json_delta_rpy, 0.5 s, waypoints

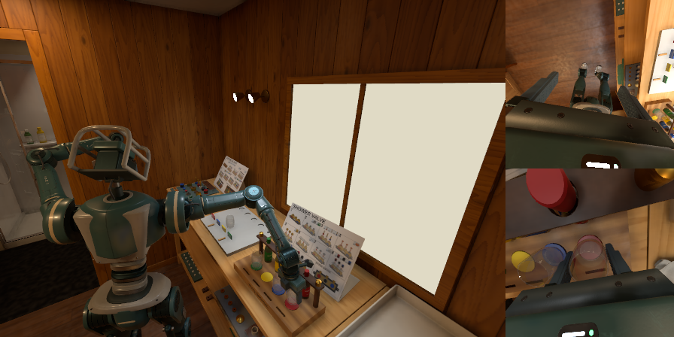R -172 -662 91, 7 -16 -99, -90 -43 0, 57. L 400 116 435, 0 0 -100, 0 -100 0, 110. Base. Camera -835 -391 893, 93 -15 -34, -16 -99 0

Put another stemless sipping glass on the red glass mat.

{"right": {"position": {"x": 2.3, "y": 1.7, "z": -12.0}, "rotation": {"roll": -0.1, "pitch": 0.0, "yaw": 0.0}, "grip": 0.46}, "left": {"position": {"x": 0.0, "y": 0.2, "z": -1.1}, "rotation": {"roll": 0.0, "pitch": 0.1, "yaw": 0.0}}, "base": {"forward": -0.2, "left": -0.1, "turn_left": 0.0}}
